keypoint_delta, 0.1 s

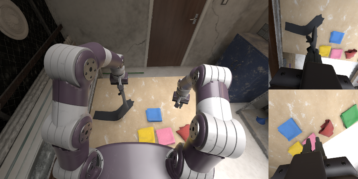R 308 702 405, 14 99 -2, 92 -13 -36, 16. L -81 557 442, 1 100 7, 100 -1 2, 5. Base. Head 0 52. Camera 1783, 0 79 62, 100 0 0

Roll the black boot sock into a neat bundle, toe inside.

R500500500 L500500500505500500496500500
